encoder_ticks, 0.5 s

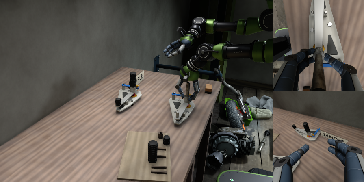R joints 8 -3 90 64 -78 27, 577 -135 211, 75 33 -57, 40 -91 0, 49, tips 0 -34 145, 12 33 146, -12 33 146. L joints -26 -5 84 -12 -41 -162, 450 60 69, -1 1 -100, 97 -24 -1, 18, tips 0 20 144, 12 -17 147, -12 -12 146. Torso joints 829. Base. Camera 396 1188 596, 24 -88 -41, -97 -26 0
2142,2018,3069,2776,1163,2354,49,0,-34,145,12,33,146,-12,33,146,1757,1990,3008,1913,1585,206,18,0,20,144,12,-17,147,-12,-12,146,829,0,0,2048

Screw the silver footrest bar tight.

2142,2018,3069,2776,1163,2355,50,0,-34,145,12,33,147,-12,33,146,1756,1992,3006,1916,1579,203,3,0,-8,130,12,9,134,-12,8,136,829,0,0,2048
